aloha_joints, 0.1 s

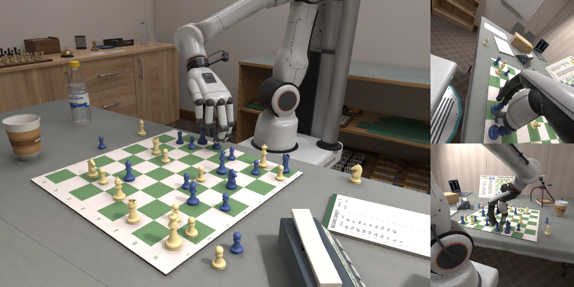R joints 32 -17 135 13 87 -139, 356 -32 50, -1 0 -100, 38 92 0, 27, tips 22 42 177, 34 90 178, 9 91 178, -15 61 84, -32 58 75. Torso joints 268. Base. Camera 1100 576 415, -71 -59 -38, -64 77 2
[0.553, -0.305, 2.360, 0.221, 1.527, -2.433, 0.20, 0.022, 0.042, 0.177, 0.034, 0.090, 0.178, 0.009, 0.091, 0.178, -0.015, 0.061, 0.084, -0.032, 0.058, 0.075, 0.268, 0.000, 0.000, 0.000]

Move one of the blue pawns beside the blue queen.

[0.552, -0.309, 2.356, 0.217, 1.534, -2.431, 0.21, 0.022, 0.041, 0.176, 0.034, 0.091, 0.178, 0.009, 0.092, 0.178, -0.014, 0.057, 0.090, -0.031, 0.056, 0.082, 0.268, 0.000, 0.000, 0.000]
